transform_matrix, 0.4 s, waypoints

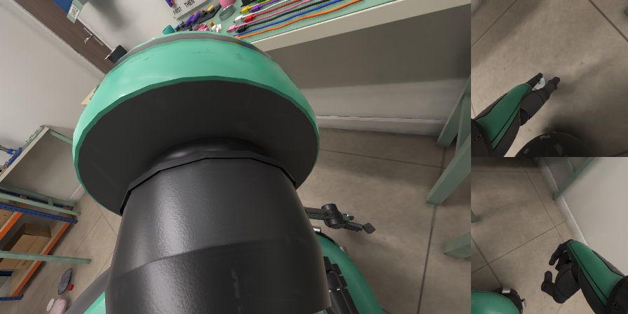R 348 -201 451, -33 1 -94, 88 -35 -31, 5, tips 18 32 106, 18 61 108, 7 44 74, -10 40 66, -21 39 60. L 234 240 70, -35 -44 -83, -53 -64 56, 48, tips 69 -88 86, 34 -146 93, 6 -156 99, -23 -148 94, -49 -124 82. Base. Head 80 49. Camera 224 77 980, -28 65 -71, 84 -18 -50
right matrix: 0.335 0.883 -0.330 0.348 0.936 -0.353 0.005 -0.201 -0.111 -0.310 -0.944 0.451; gripper: 0.005; thumb: 0.018 0.032 0.106; index: 0.018 0.061 0.108; middle: 0.007 0.044 0.074; ring: -0.010 0.040 0.066; little: -0.021 0.039 0.060
left matrix: 0.773 -0.528 -0.351 0.234 -0.634 -0.638 -0.438 0.240 0.007 0.561 -0.828 0.070; gripper: 0.048; thumb: 0.069 -0.088 0.086; index: 0.034 -0.146 0.093; middle: 0.006 -0.156 0.099; ring: -0.023 -0.148 0.094; little: -0.049 -0.124 0.082
base: 0.000 0.000 0.000
head: 1.389 0.850

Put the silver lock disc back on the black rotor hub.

right index: 0.018 0.061 0.107; ring: -0.010 0.040 0.065; little: -0.021 0.039 0.059
left gripper: 0.045; middle: 0.005 -0.152 0.103; little: -0.050 -0.124 0.083
head: 1.387 0.850
